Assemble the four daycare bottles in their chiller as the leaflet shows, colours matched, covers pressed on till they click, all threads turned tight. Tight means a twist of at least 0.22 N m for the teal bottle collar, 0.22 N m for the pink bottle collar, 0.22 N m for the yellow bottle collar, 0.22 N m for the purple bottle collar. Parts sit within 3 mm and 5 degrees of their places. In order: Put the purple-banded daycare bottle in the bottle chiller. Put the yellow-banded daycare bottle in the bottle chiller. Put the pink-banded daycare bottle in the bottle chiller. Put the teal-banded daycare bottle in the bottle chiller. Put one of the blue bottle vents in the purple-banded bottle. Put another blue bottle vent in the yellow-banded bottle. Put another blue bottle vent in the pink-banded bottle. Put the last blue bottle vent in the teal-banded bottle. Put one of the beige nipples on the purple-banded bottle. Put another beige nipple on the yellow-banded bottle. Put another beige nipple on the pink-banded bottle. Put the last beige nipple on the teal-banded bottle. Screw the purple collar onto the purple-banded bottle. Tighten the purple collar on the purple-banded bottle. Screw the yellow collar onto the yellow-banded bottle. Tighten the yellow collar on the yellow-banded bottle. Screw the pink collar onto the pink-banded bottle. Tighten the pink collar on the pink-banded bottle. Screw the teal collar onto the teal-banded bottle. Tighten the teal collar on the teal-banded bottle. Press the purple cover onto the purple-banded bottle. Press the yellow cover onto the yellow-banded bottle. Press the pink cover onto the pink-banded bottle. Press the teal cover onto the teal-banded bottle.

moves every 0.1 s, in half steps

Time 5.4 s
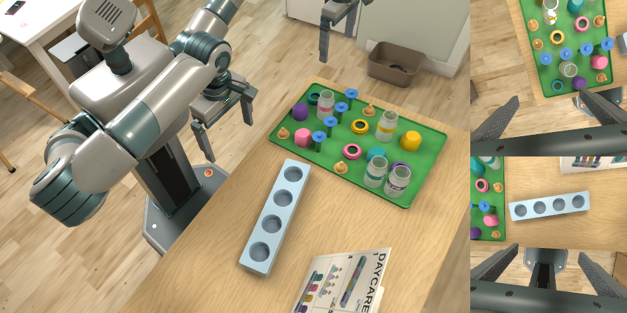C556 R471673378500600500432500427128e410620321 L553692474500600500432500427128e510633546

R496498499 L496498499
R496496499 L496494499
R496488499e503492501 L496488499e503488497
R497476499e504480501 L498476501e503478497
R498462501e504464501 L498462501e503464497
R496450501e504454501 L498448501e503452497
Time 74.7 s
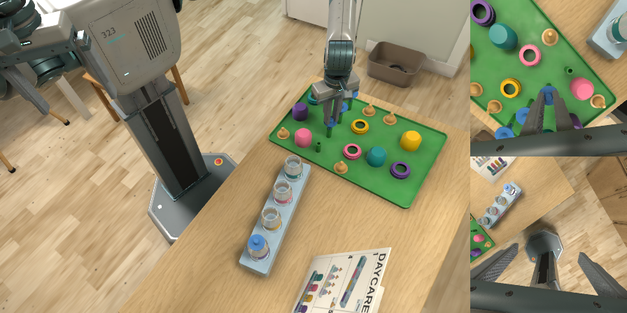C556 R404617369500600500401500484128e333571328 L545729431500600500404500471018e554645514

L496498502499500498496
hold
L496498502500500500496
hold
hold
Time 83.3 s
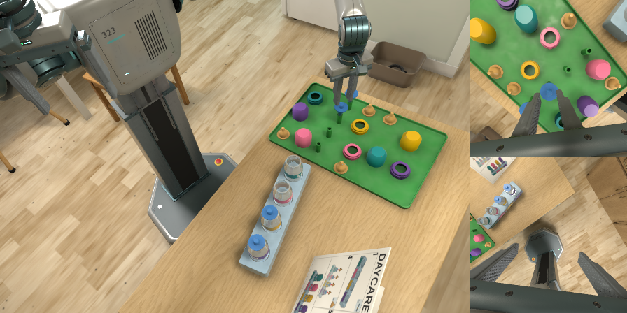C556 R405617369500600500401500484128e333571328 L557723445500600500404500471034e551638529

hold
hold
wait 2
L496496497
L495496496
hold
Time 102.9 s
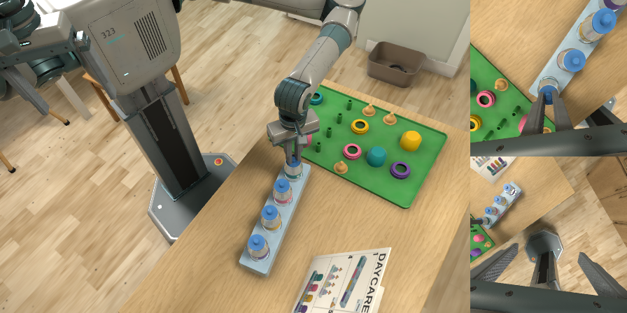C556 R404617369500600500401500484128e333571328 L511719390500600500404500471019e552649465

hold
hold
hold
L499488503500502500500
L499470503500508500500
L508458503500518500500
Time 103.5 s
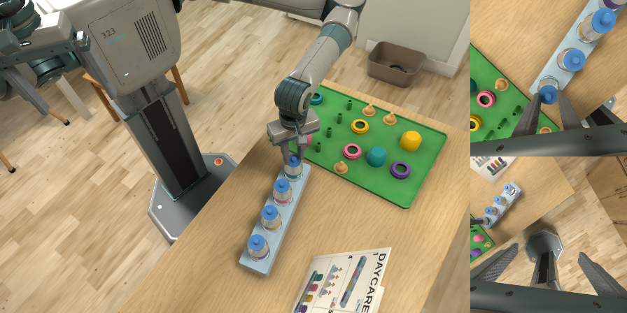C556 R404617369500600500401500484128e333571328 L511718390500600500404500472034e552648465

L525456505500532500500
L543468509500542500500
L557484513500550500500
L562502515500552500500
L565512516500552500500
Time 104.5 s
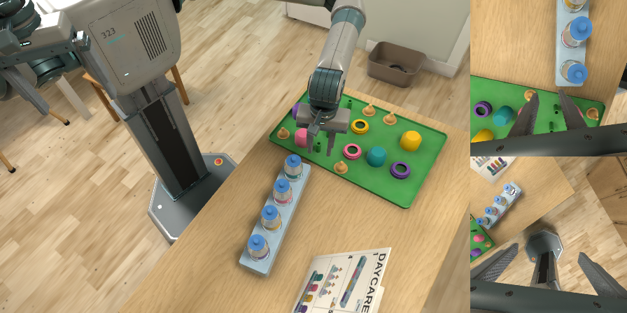C556 R404617369500600500401500484128e333571328 L531718394500600500406500534042e555644476

L561530513500552500500
L564540514500546500500
L572556516499536498500
L569570516499524498500
L555576514
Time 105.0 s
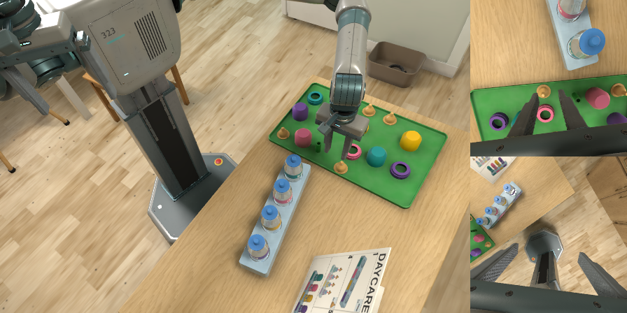C556 R404617369500600500401500484128e333571328 L545727396500600500420499560042e555645480

L536562508499506498500
L516540505
hold
hold
hold
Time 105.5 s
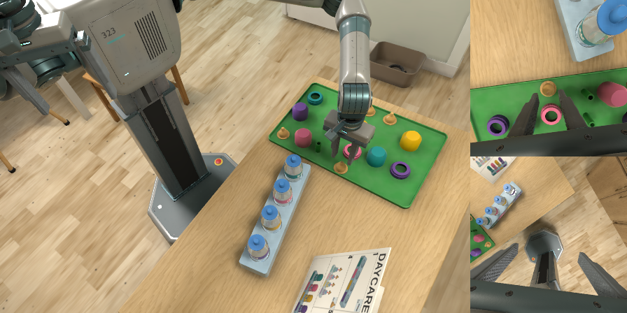C556 R404617369500600500401500484128e333571328 L549735397500600500421500562042e555649481

hold
hold
L500518500
L500536500
L501556502
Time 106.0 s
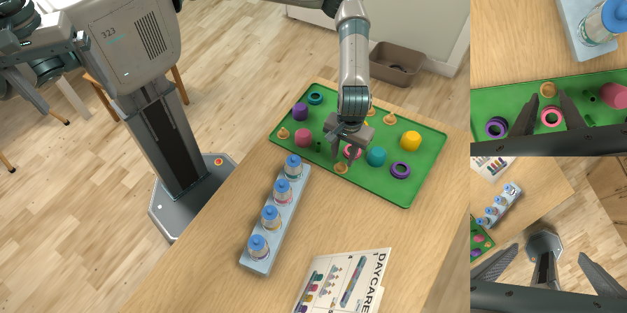C556 R404617369500600500401500484128e333571328 L549738397500600500421500562042e554650480

L501564502
L499558503
L499546503
L499526503
hold
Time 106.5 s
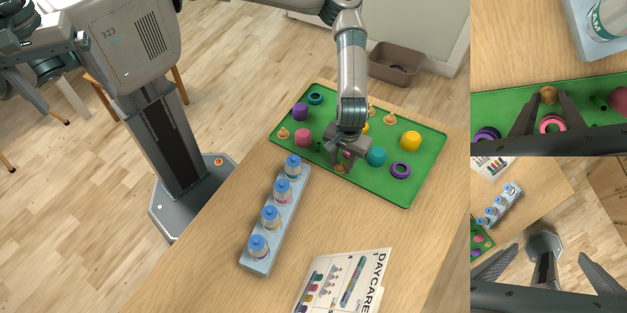C556 R404617369500600500401500484128e333571328 L550748397500600500421500562042e553656479

L498502501
L498500501500500500497
L498498501500500500496
hold
L498498501500500500497
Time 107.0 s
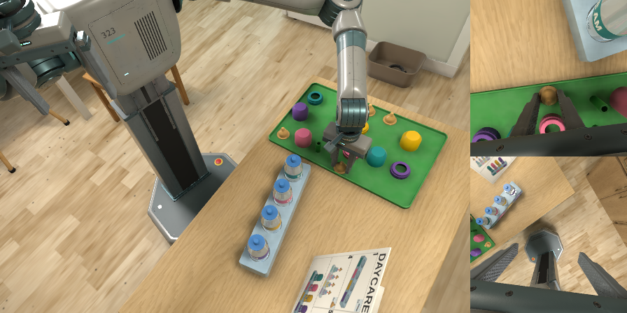C556 R404617369500600500401500484128e333571328 L550749397500600500421500562035e553656479

hold
L498498501500500500497
hold
L498498501500500500497
hold
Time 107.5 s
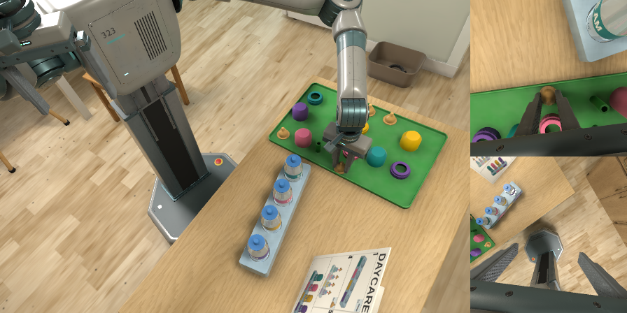C556 R404617369500600500401500484128e333571328 L550749397500600500421500562029e553656479

L498498501500500500497
hold
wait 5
L495472494e503484489
L487448484e505474484
L469422458e503466462
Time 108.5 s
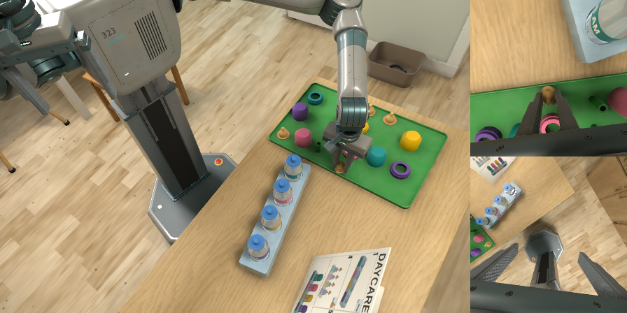C556 R404617369500600500401500484128e333571328 L549746396500600500421500562027e553654478

L450414431e496468437
L432416405
L423424392500500500500
L418434383
L417440381
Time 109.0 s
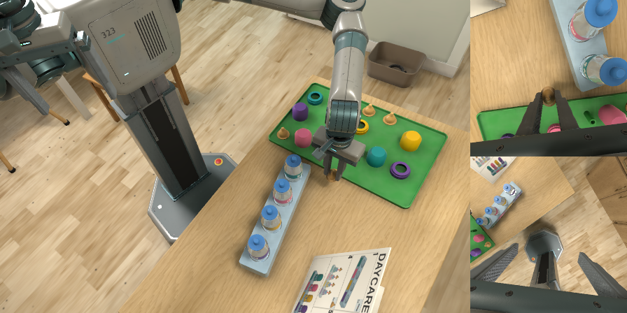C556 R404618369500600500401500484128e333571328 L538731379500600500421500562026e551649462

L412446384
L406448387e448480376
L398448391e443478379
L391448397e438476381
L386450404
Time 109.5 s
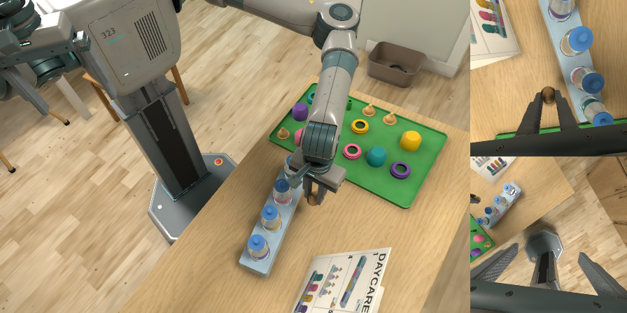C556 R404618369500600500401500484128e333571328 L520721357500600500421500562026e541645439

L381450411
L377452416
L374454419
L372462420e409484401
L374472424e406484407
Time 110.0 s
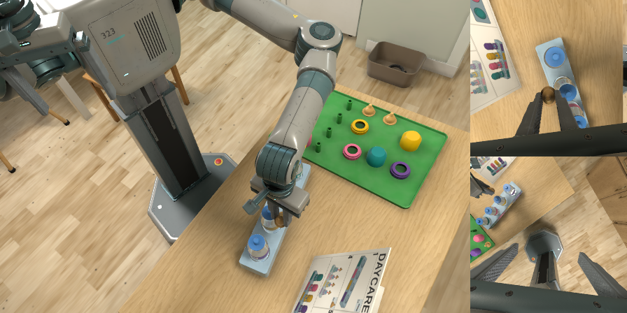C556 R404618368500600500401500484128e333571328 L496712339500600500421500562026e527642419

L394494436
L419512454
L453518475
hold
hold
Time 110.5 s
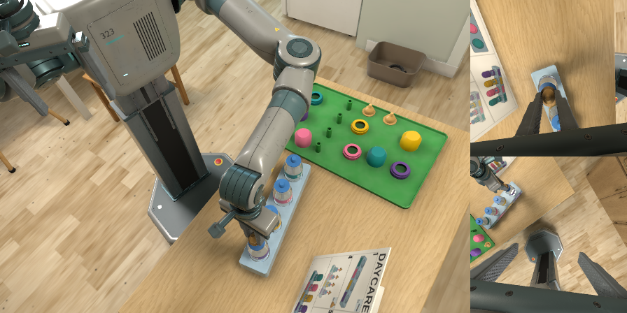C556 R404618368500600500401500484128e333571328 L481713330500600501421500562026e515642408

hold
hold
hold
hold
L499498503
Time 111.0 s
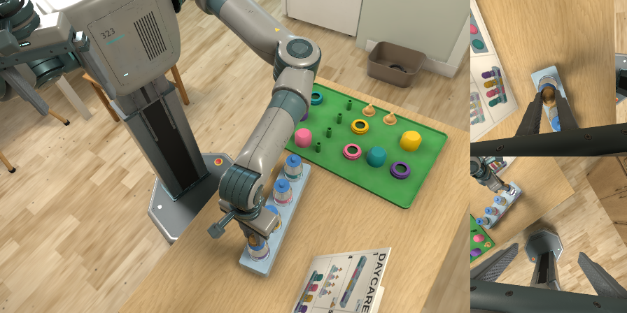C556 R404618368500600500401500484128e333571328 L480713329500600500421500562026e514642408

hold
hold
hold
L500498504
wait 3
L502498504494500505500
L501500502487500509500
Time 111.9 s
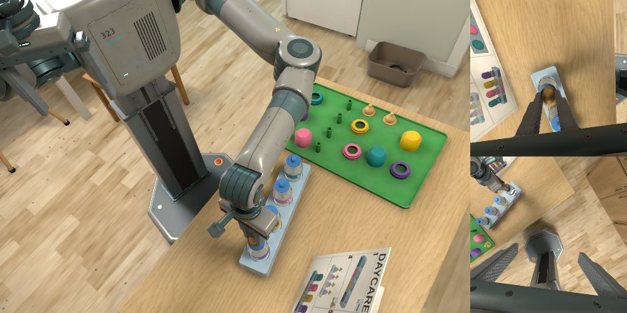C556 R404618368500600500401500484128e333571328 L480713329499600499421500562026e515642408

L503502501478500518500
L503504501471500522500
L504502503472500524500
L503500501474500520500
L501502502482500514500
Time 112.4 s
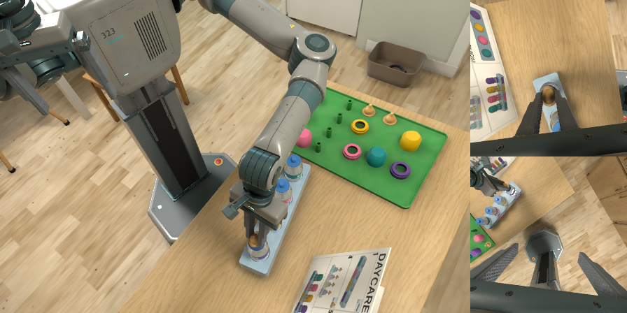C556 R404617369500600500401500484128e333571328 L481714329486597482421500562026e525648418

L499506503
L499508503
L499510503
L501510502
L502510504
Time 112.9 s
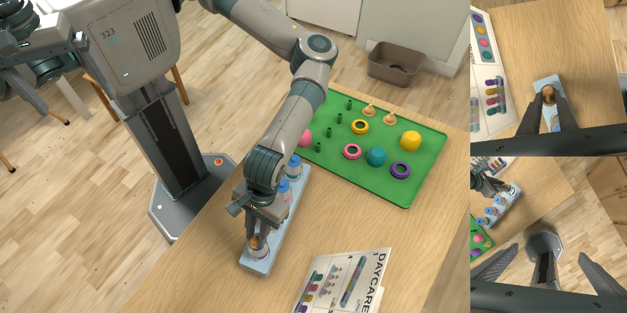C556 R404618368500600500401500484128e333571328 L481716329484597480421500562027e526651421

L500508504
L500510504
L500512504
L502516504500500500496
L501512502500500500509
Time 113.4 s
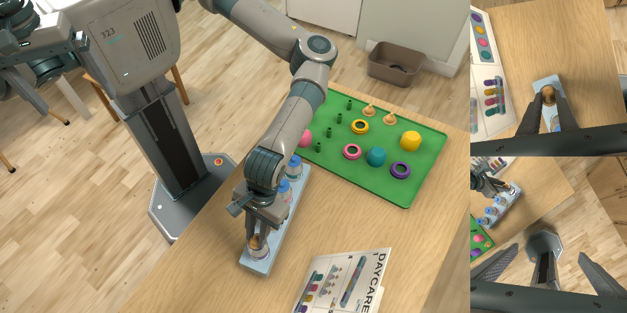C556 R404618369500600500401500484128e333571328 L481717329484596479421500562027e526652421

L502510504502500499497
hold
L500502504502500499509
L500502504500500500509
L500502504500500500509
L500502504500500500509
L500500504500500500509
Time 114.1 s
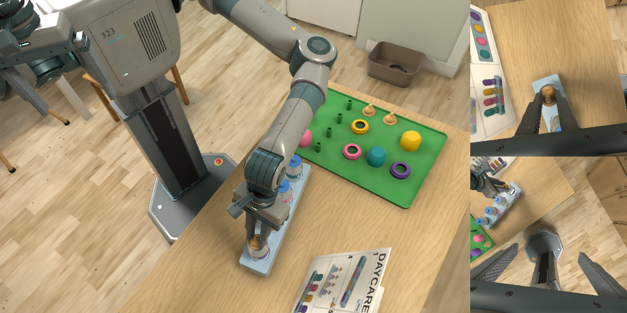C556 R404618368500600500401500484128e333571328 L481718329484597480421500562028e526653421

L499500503500500500509
L499500503500500500509
L501498502500500500509
L501498502500500500509
L502498504500500500509
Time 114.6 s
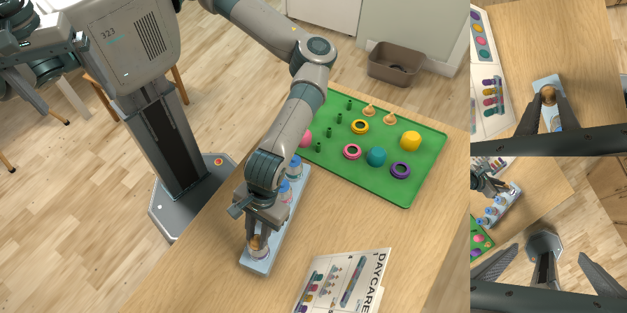C556 R404618368500600500401500484128e333571328 L481719329484597480421500562030e526653421

L500498504500500500509
L500498504499500498509
L499498503500500500509
L499498503500500500509
L499498503500500500509
L500498504500500500511
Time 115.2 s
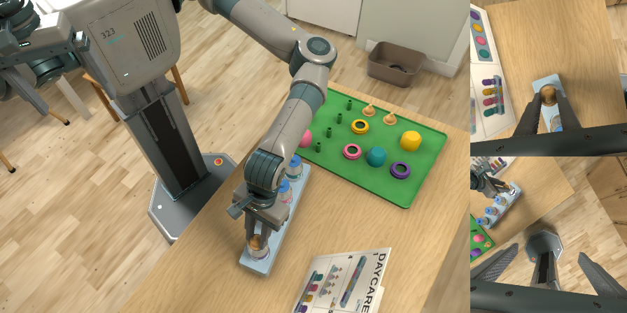C556 R404618368500600500401500484128e333571328 L481719329484597480421500562031e526653421

hold
L500498504
hold
L500484504
L500460504500504500500e504474495
L502428512499512498500e511454494
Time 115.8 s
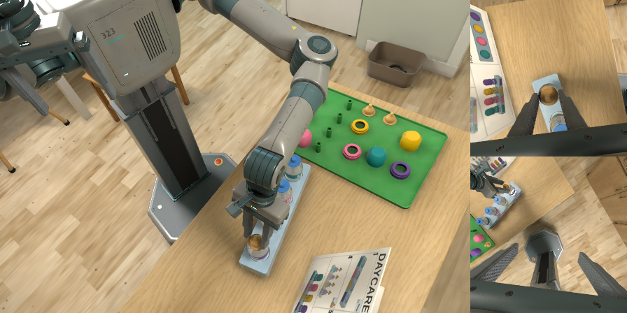C556 R404618368500600500401500484128e333571328 L481716329484597480422500562042e526652421

L504398525503524496500
L511404555504534495500
L521440591506540495500
L529488623506542495500
L533520641507542492500
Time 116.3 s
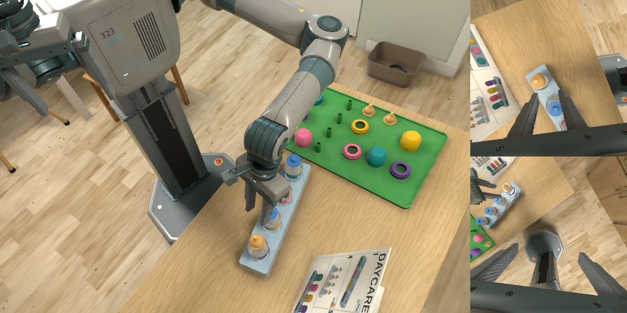C556 R404618368500600500401500484128e333571328 L484704343484598486438501578042e533643426

L535536649507544492500
L534542650507544492500e558514594
L534544650507544492500e555512595
L533544648505544493500e552508599
L534544647505544493500e547512602
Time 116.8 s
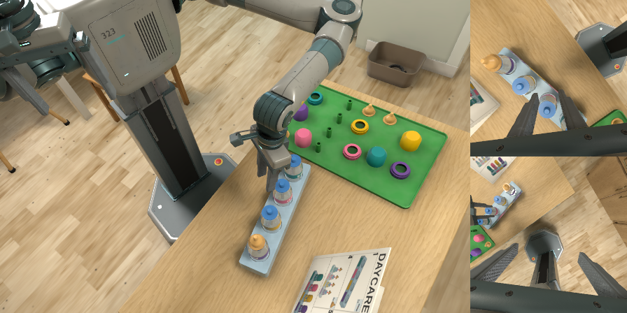C556 R404618369500600500401500484128e333571328 L491712371487599493463501593042e545645445

L535544649505544493500
L535544649505544493500
L536544646504544491500
L535544644504544491500
L535544644502544490500
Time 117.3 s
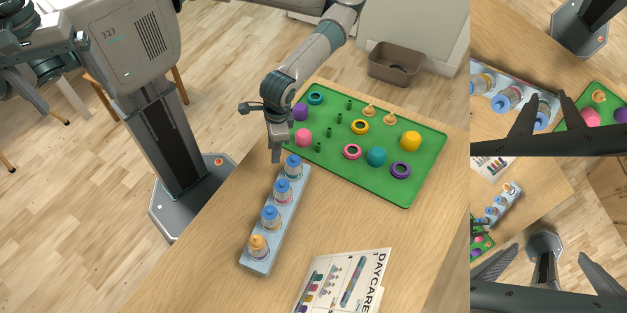C556 R404617369500600500401500484128e333571328 L498720399492600499493501600042e552648466

L535542644502542490500
L535542644500542491500
L535542644500542491500
L534542642500542491500
L529544627501538493500
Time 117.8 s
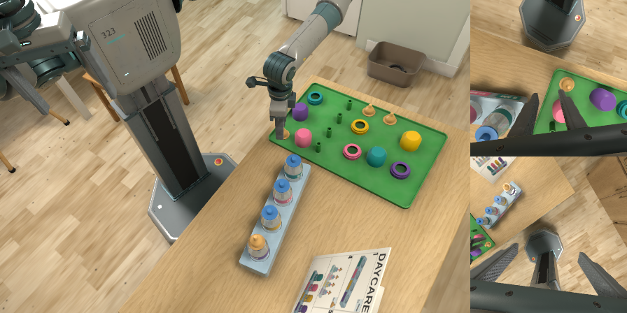C556 R404617369500600500401500484128e333571328 L505729427498600499521501598042e555649492

L523546599501528493500
L515540567500518496500e495498559
Le497498529
hold
hold
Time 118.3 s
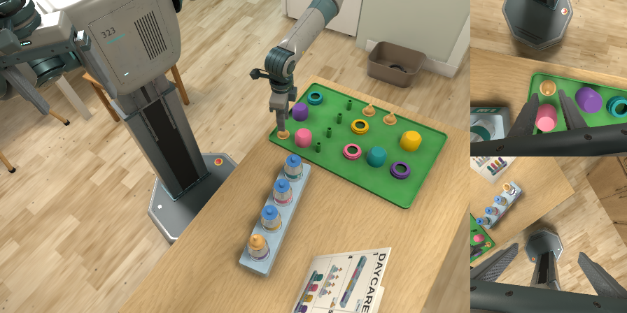C556 R404617369500600500401500484128e333571328 L507735437500600499531500595042e555648505

hold
hold
L498518501
L498538501
L496558500
L496566500
